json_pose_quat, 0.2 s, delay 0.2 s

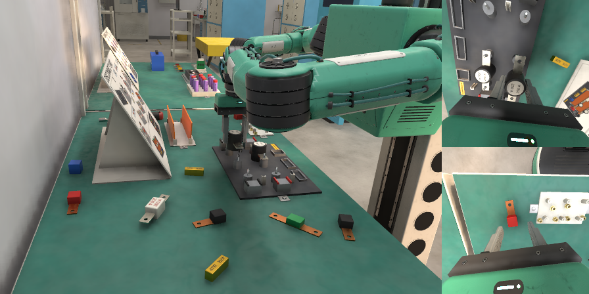R 296 -464 860, -1 1 -100, -19 98 1, 54. L 426 -67 879, 1 1 -100, 100 0 1, 41. Base. Camera 693 830 1229, -23 -90 -38, -97 23 4
{"right": {"position": [0.296, -0.464, 0.860], "rotation": [0.005, 0.094, -0.996, -0.005], "gripper": 0.054}, "left": {"position": [0.426, -0.067, 0.879], "rotation": [0.001, -0.708, -0.706, -0.006], "gripper": 0.041}, "base": [0.000, 0.000, 0.000]}

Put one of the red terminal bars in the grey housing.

{"right": {"position": [0.295, -0.469, 0.848], "rotation": [0.003, 0.087, -0.996, -0.001]}, "left": {"position": [0.421, -0.072, 0.867], "rotation": [-0.001, -0.711, -0.703, -0.002], "gripper": 0.031}, "base": [0.000, 0.000, -0.001]}
